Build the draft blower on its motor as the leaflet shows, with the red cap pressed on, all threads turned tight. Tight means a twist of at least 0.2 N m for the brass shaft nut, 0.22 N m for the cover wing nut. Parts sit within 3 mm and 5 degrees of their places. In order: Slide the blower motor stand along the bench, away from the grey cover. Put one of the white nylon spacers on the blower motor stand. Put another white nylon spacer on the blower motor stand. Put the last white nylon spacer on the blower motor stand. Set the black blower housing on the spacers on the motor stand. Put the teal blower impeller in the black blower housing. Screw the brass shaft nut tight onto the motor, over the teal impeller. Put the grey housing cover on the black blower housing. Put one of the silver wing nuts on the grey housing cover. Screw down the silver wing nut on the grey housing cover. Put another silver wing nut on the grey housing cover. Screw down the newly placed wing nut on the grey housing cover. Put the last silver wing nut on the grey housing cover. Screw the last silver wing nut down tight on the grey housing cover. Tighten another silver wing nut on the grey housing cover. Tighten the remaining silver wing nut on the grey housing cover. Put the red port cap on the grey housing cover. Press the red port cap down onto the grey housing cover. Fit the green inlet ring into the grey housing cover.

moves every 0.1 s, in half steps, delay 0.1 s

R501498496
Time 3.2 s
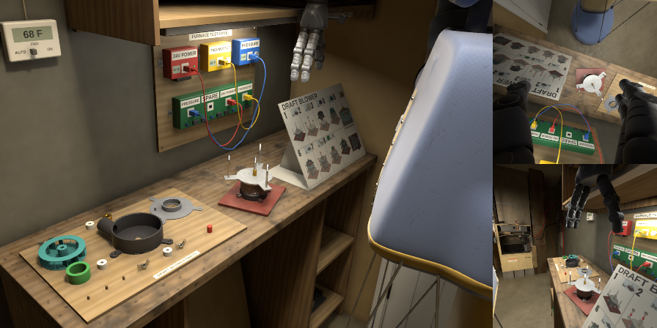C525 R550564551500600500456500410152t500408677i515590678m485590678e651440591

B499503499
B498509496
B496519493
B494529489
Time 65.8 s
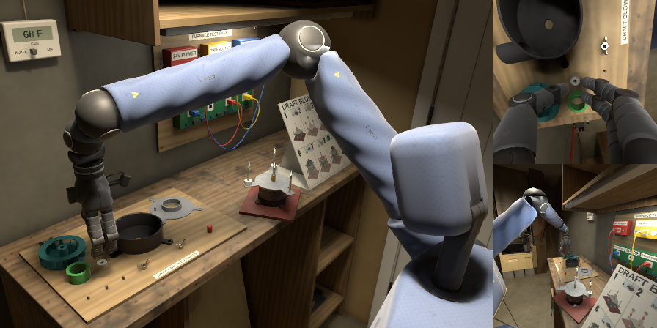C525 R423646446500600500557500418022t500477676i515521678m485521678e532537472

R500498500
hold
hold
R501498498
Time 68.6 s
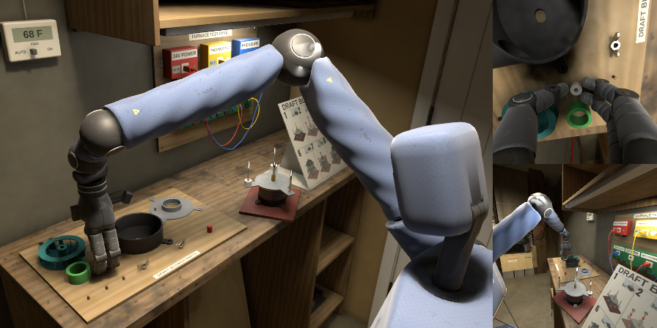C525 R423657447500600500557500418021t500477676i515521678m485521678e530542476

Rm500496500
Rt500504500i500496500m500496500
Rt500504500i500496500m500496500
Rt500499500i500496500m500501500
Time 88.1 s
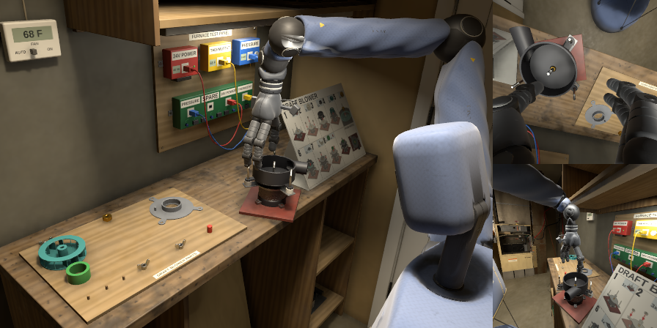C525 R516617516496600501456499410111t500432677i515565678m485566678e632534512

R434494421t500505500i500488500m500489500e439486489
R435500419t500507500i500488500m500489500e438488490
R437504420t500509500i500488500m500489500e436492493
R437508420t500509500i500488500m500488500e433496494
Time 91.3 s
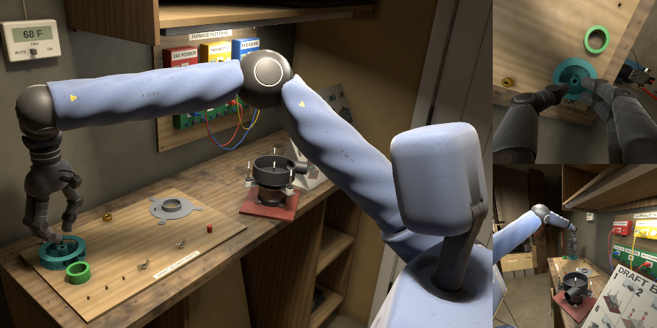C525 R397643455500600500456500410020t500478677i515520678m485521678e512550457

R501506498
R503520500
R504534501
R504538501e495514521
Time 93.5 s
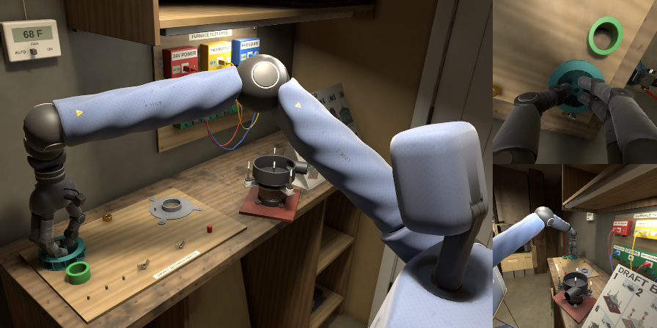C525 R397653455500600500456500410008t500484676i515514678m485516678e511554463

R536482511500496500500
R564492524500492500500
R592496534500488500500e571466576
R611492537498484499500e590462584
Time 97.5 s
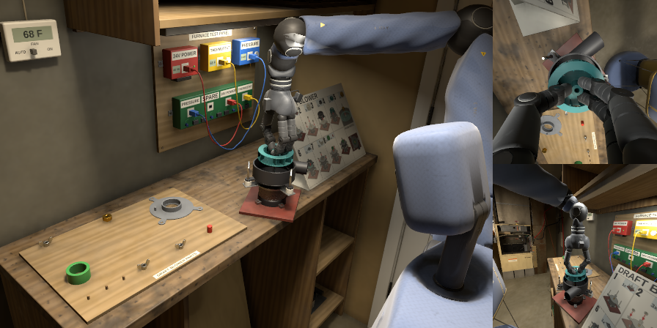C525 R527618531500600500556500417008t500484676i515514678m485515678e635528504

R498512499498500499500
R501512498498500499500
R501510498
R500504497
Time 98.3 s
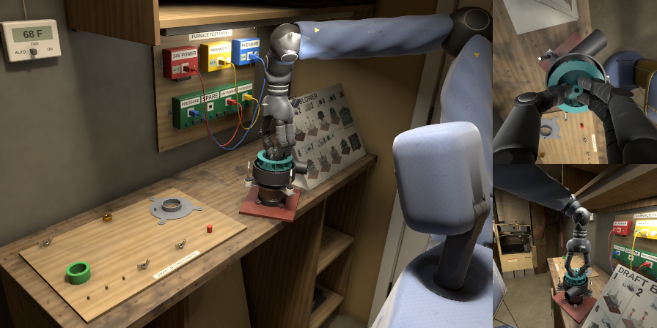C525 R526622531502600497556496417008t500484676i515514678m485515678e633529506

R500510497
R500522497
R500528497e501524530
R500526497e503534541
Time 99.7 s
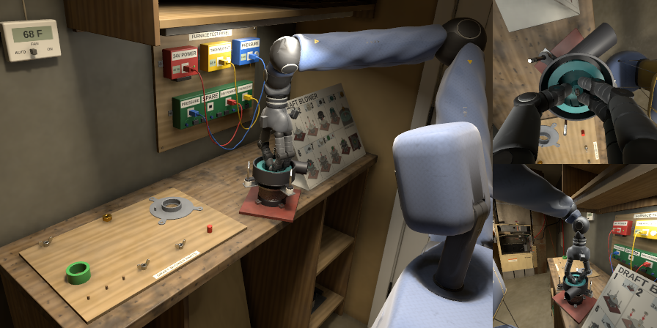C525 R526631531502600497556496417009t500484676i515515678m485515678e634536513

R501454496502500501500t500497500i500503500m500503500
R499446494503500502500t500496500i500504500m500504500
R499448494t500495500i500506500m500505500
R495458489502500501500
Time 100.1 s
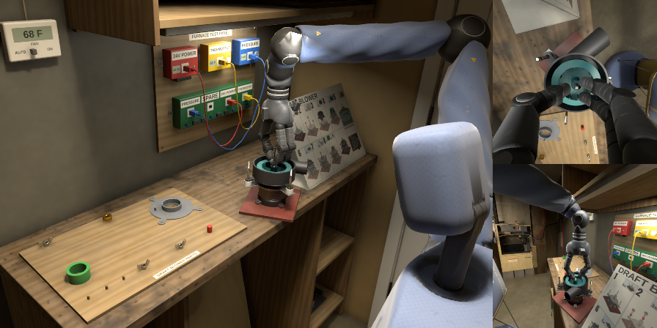C525 R526624531501600498556498417015t500480676i515518678m485519678e635533510

R488468479e492484484
R478478462500498500500t500499500e483484486
R465486446500496500500e475488490
R453500432500496500500e465494497
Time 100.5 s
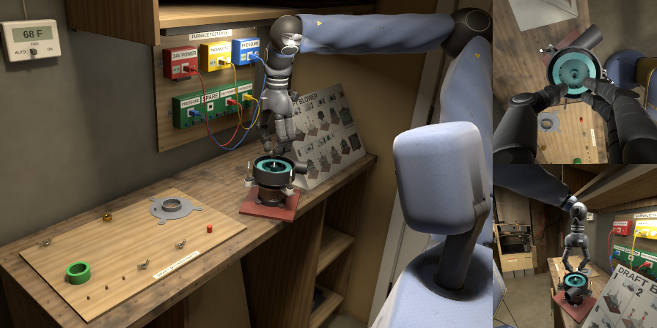C525 R524617527501600499557498418023t500477676i515522678m485522678e633529506

R442510424500494500500e454496502
R432520417500492500500e444498506
R423526415499492502500e435502508
R416534418499492502500e425504508
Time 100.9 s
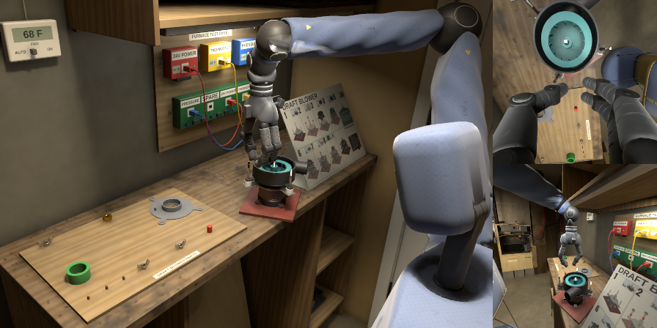C525 R512619511501600499560499420023t500477676i515522678m485522678e622527505

R414536424499492502500e418508508
R411538432499490502500e414510507
R411540439499490502500e410514505
R410540448500490503500e410516502
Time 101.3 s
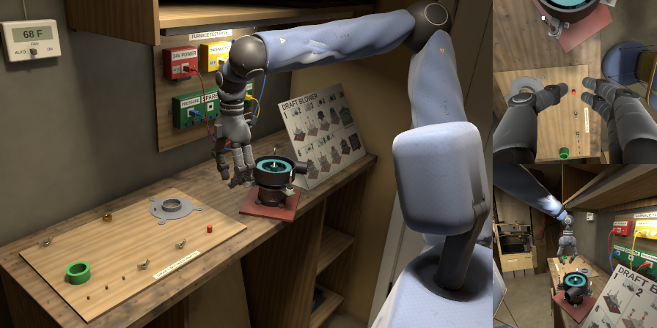C525 R493627495502600500565499424023t500477676i515522678m485523678e604527504

R408540456500490503500e410518499
R408538466498490503500e409520496
R410538475498492503500
R408536484500492503500
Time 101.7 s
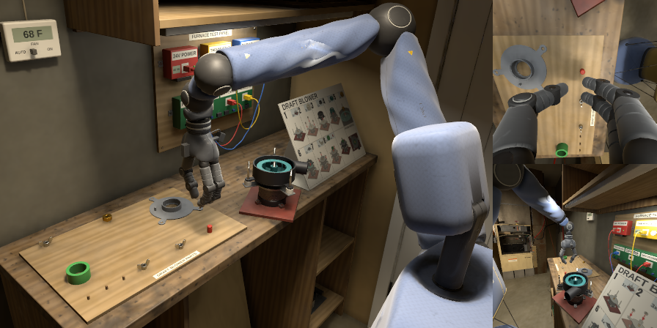C525 R474636486501600499571499429023t500477676i515522678m485523678e583529502

R408534491500492503500
R405530499500492503500
R407526507500492503500e414524476
R406522514502492501500
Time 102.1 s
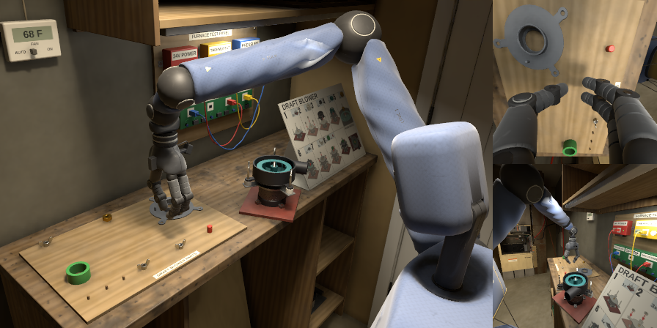C525 R453644484501600499575499434023t500477676i515522678m485523678e563534498

R406518519503492502500
R403514526502494504500
R402506531500494503500
R405496533500494503500
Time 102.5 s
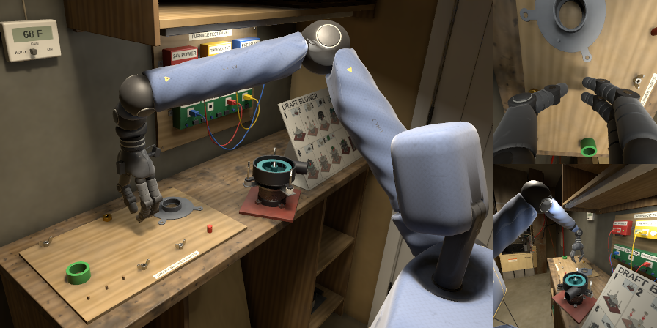C525 R433648488501600500578499438023t500477676i515522678m485523678e545540491

R413488529503496502500e418544463
R430484522503496502500e432540468
R448484514
R474488506
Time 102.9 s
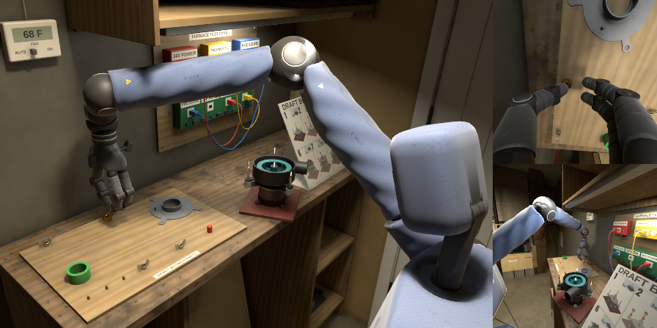C525 R414647494501600500581499441023t500477676i515522678m485523678e528547482

R493492500
hold
hold
R500514497
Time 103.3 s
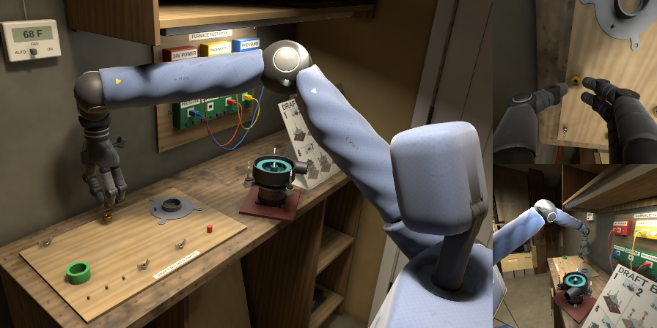C525 R411645496500600500581500441023t500477676i515522678m485523678e525548479

R498530499
R500538500
R500538500
R500532497
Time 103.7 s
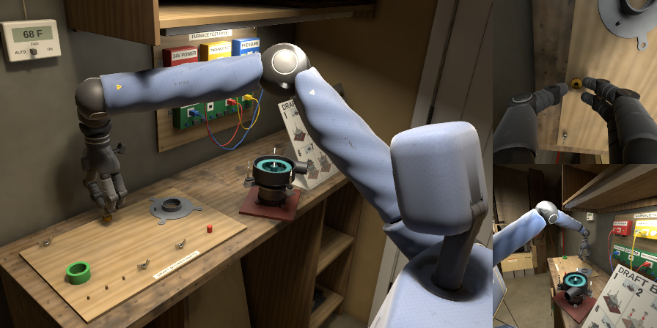C525 R410651496500600500581500441023t500477676i515522678m485523678e524551482

R501524496
R501512496
hold
hold
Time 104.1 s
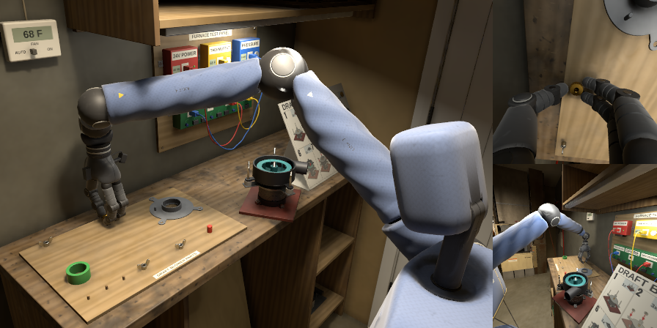C525 R410657496500600500581500441023t500477676i515522678m485523678e524553485

Rt500503500i500496500m500496500
Rt500504500m500495500
Ri500496500
Rt500504500i500496500m500495500
Rt500501500i500496500m500495500
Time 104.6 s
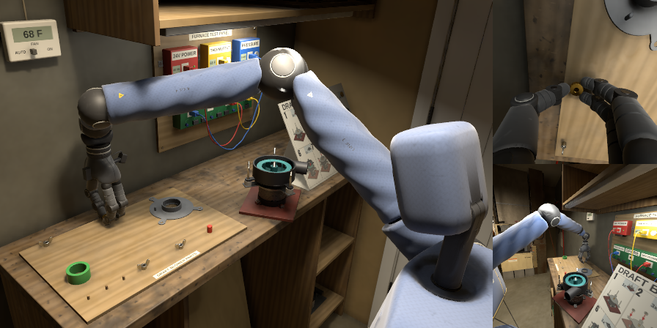C525 R410657496500600500581500441017t500480676i515519678m485519678e524553485

Rt500499500i500499500m500500499
Rt500502499i500499499m500499499
Rt500506498i500497499m500497499
R501496498t500509497i500495498m500495498
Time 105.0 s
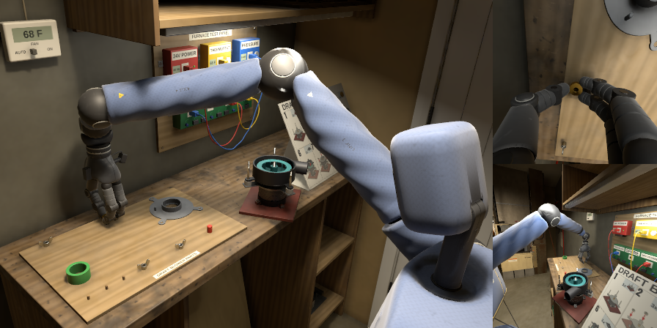C525 R410657496500600500581500441015t500479676i515518678m485518678e524553485

R502482497
R506470495500498500500i500494498m500495498
R524470483500494500500
R550478472500488500500
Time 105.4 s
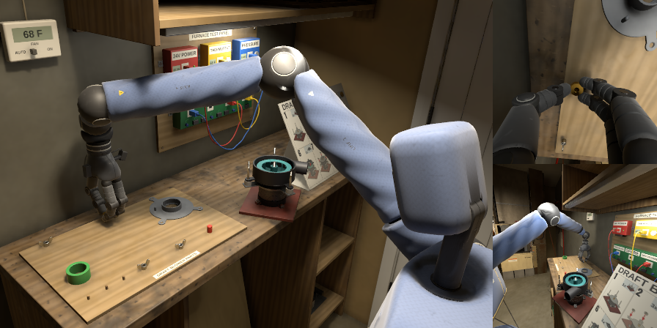C525 R411654496500600500581500442012t500482676i515517678m485517677e525552484

R578480463500480500500
R600480456500472500500
R608476459500466500500e589452530
R606474465498464499500e588454521
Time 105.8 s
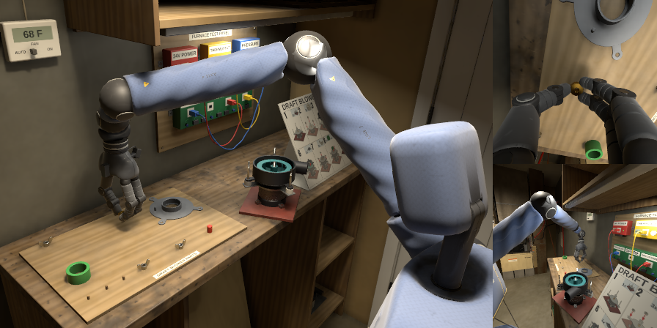C525 R426650489499600501589501454012t500482676i515517678m485517677e540543490

R602472475500462497500
R599470482500460497500
R597468491498460499500
R596466497498460499500
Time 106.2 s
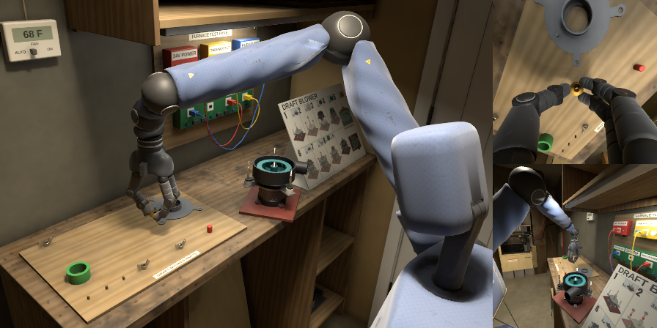C525 R449645483499600501598501480012t500482676i515517678m485517677e560533494

R594464506500458497500e582486527
R589462512500458497500e578494531
R588460521500456497500e580504540
R586456527500456497500e581500528
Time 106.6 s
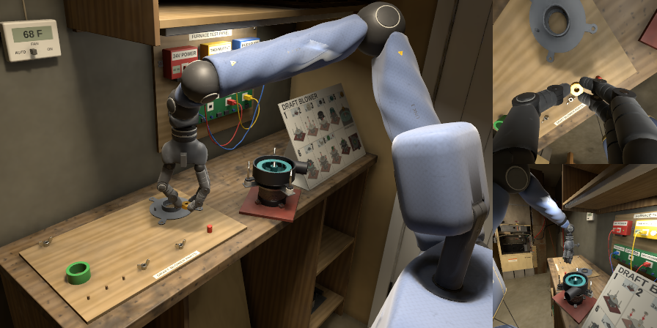C525 R469638485499600501599501511012t500482676i515517678m485517677e580528500

R584456533500456497500e583492515
R584456541500454497500e581502521
R583454552500454497500e580504518
R582454561500454497500
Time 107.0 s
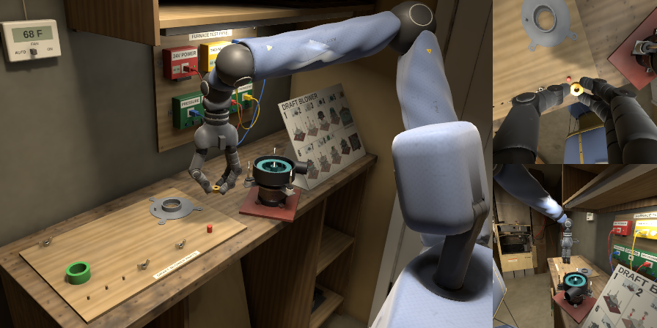C525 R488629492499600500590501543012t500482676i515517678m485517677e600528505

R581456565501454498500
R579460569501456498500
R575466571502462497500
R569474572502466497500e557492486
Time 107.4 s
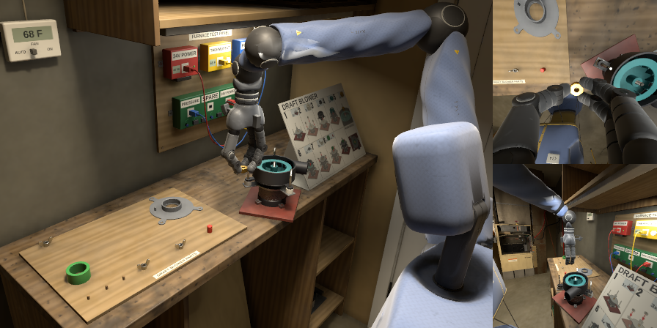C525 R505620507499600499571501571012t500482676i515517678m485517677e619527505

R562484564501470498500e549496491
R558492556501476498500e544502497
R553502546501482498500e539508504
R549510538503484500500
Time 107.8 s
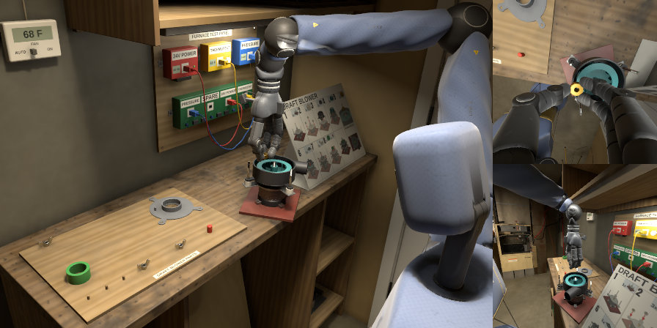C525 R519617521499600499553501585012t500482676i515517678m485517677e631527504

R542516527503488500500
R536518518501492498500
R521512505501494498500
R507502500
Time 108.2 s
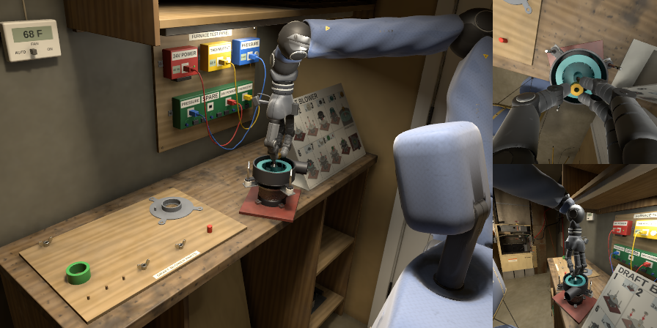C525 R529621528499600500545501589012t500482676i515517678m485517677e639530506

hold
hold
R490500500
R480504503
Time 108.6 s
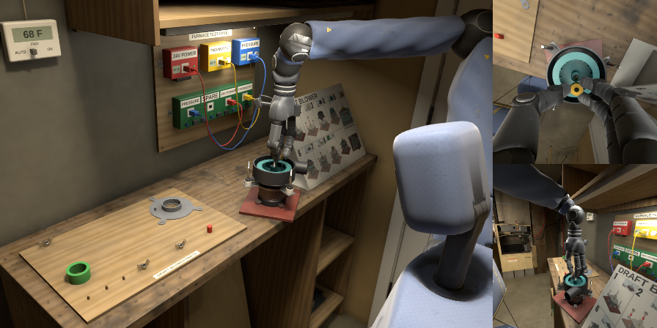C525 R530621528500600500544500590012t500482676i515517678m485517677e639530506

R483510503
R490512500
R497512498
R500512497
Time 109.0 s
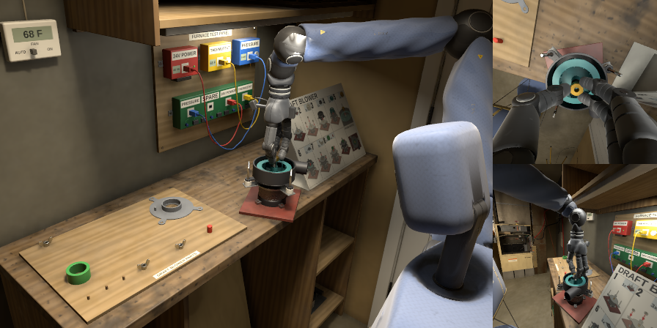C525 R526624529500600500544500590012t500482676i515517678m485517677e636531507

hold
R500500497
hold
hold
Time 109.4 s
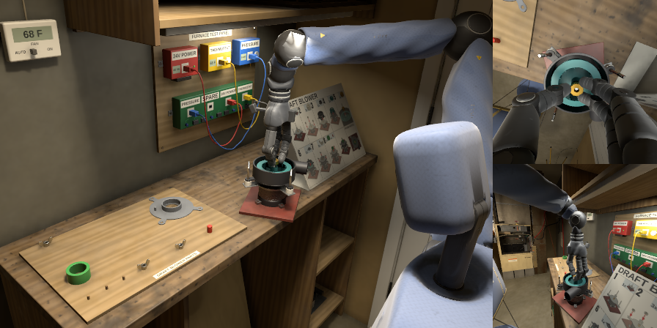C525 R526626529500600500544500590012t500482676i515517678m485517677e636532508

R500496497500512500500t500509497i500491497m500494499
R500496497500528500500t500510496m500493498
R498496499500556500500i500491496
R498498499500580500500
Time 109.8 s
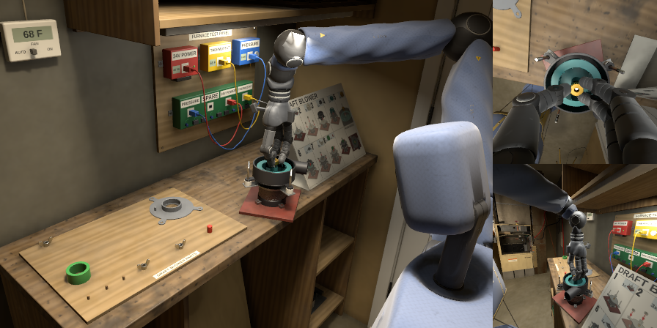C525 R526626529500600500556500583012t500482676i515517678m485516678e636532509

R498498499500594500500
R498498499500596500500
R500498500500596500500
R500498500500596500500e500516517
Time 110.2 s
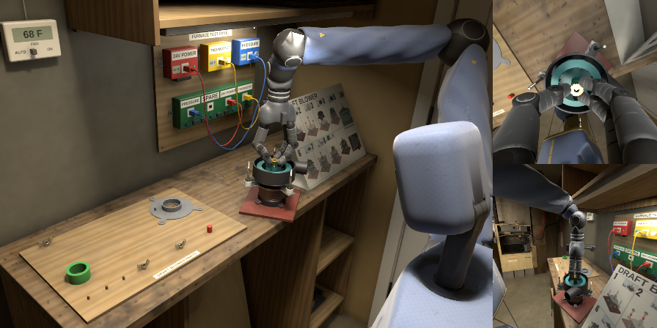C525 R526626530500600500596500528011t500482676i515517677m485516678e636536514

R500498500500596500500
R501498498500596500500e500514514
R503498500500596500500
R501496498500594500500
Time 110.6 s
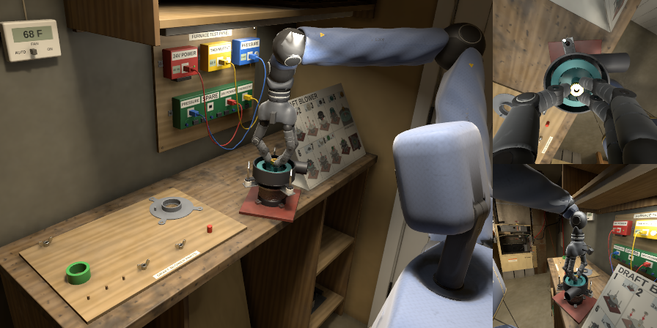C525 R526626530500600500590500457011t500482676i515517677m485516678e636539517

R501498498500594500500e500512510
R502498497500594500500e500502503
R502496497500596500500e500502503
R502498497500596500500e500504503
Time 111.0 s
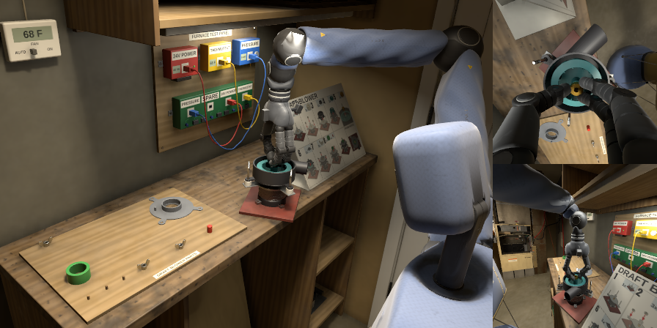C525 R526626531500600500541500409011t500482676i515517677m485516678e636541518

R502498497500596500500e500504503
R502498497500594500500e500504503
R501498496500596500500e502504504
R501498496500596500500e502504504
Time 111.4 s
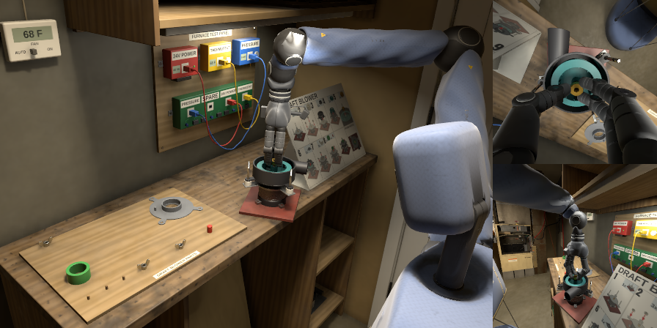C525 R527626531500600501471500404011t500482676i515516677m485516677e636541518

R501498496500596500500e502504504
R501498496500596500500e502504504
R501498496500596500500e502504504
R499498494499596502500e502506504
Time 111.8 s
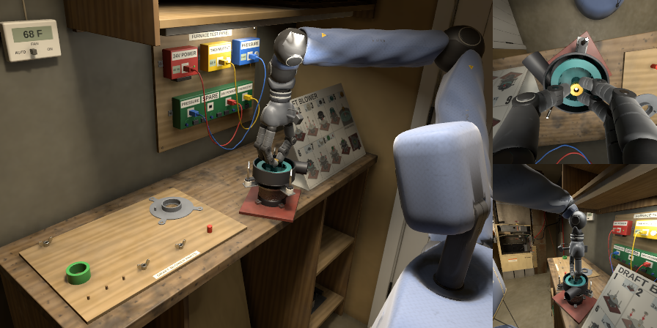C525 R527626530500600501415501447011t500482676i515516677m485516677e636541518

R499498494499596502500e502506504
R499496494500594500500e499504504
R498496496500596500500e499504504
R498498496500596500500e501504506
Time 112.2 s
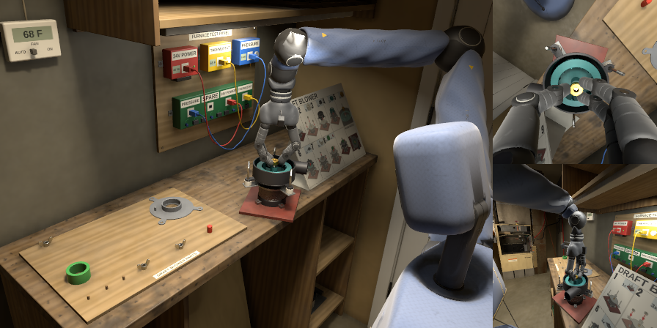C525 R527626530500600501401500516011t500482676i515516677m485515677e637541518

R498498496499596502500e502506504
R498498496499594502500e502506504
R498496496500590500500i500493498e501506506
R497498498500572500500e498504506
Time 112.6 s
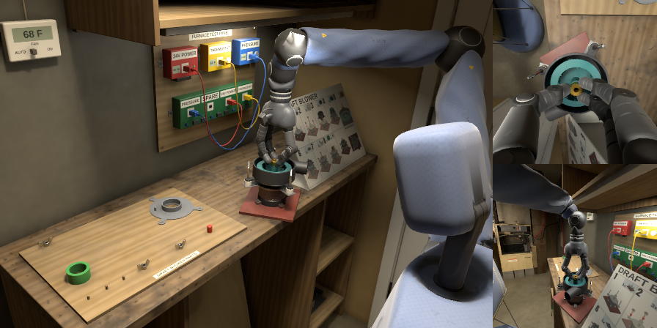C525 R527626530500600500435500576011t500482676i515516677m485515677e637541518

R497498498500538500500
hold
hold
R500500497502486501500t500509497i500494498m500496499
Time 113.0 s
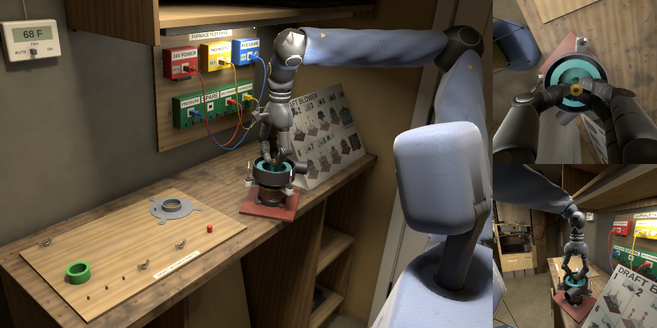C525 R527626530500600500456500590011t500481676i515516677m485515677e636541519

R500502497502470501500t500503499i500498500m500498500
R500502497500442500500t500499500i500501500m500501500e504498498
R498502499500416500500t500498500i500502500m500502500
R498500499500404500500e503494492
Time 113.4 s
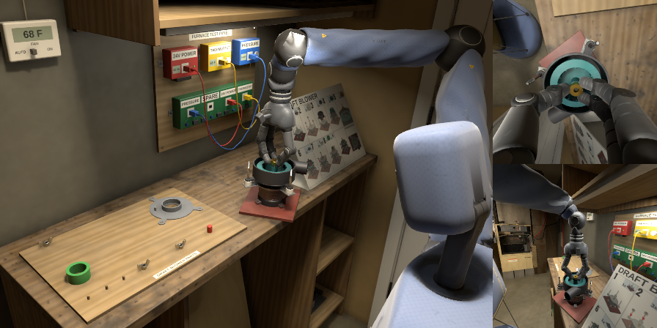C525 R527627530500600500431500573014t500480676i515517677m485516678e637540518

R501498498500402500500
R501494498500404500500e504490488
R501496498500404500500
R500496500502404501500e501488488
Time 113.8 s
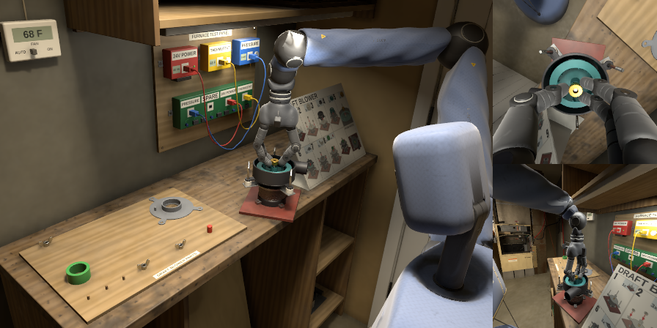C525 R527627530500600500400500508017t500478676i515518677m485518678e637538516

R500498500502404501500
R498496499502404501500e499488487
R498496499501404498500
R500496497501404498500
